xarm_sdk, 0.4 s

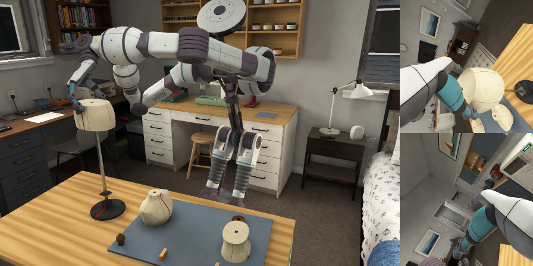R 604 -449 673, 87 49 6, 49 -87 2, 119, tips 21 -14 152, 30 130 154, 6 130 155. L 752 -153 480, -9 52 -85, -99 -17 1, 104, tips 21 2 153, 30 -124 155, 5 -121 154. Camera 1344 821 754, -74 -57 -35, -60 80 -2
right.set_servo_cartesian([603.6, -449.3, 673.5, 20.0, -86.6, -170.6])
right.set_gripper_position(850)
right.move_thumb(21.3, -13.6, 151.9)
right.move_index(29.9, 129.6, 153.6)
right.move_middle(5.8, 130.3, 154.5)
left.set_servo_cartesian([751.8, -152.7, 480.4, 179.5, 31.8, -80.6])
left.set_gripper_position(742)
left.move_thumb(21.2, 1.7, 153.2)
left.move_index(30.1, -124.0, 154.9)
left.move_middle(5.4, -121.3, 154.2)

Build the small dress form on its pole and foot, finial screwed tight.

right.set_servo_cartesian([603.5, -449.4, 673.5, 19.9, -86.6, -170.5])
right.move_thumb(21.2, -13.5, 151.9)
right.move_index(30.0, 129.5, 153.6)
right.move_middle(5.7, 130.2, 154.5)
left.set_servo_cartesian([752.1, -152.5, 470.5, 179.5, 31.8, -80.6])
left.set_gripper_position(633)
left.move_thumb(21.0, -17.2, 154.2)
left.move_index(29.0, -114.4, 156.6)
left.move_middle(5.5, -115.6, 154.3)
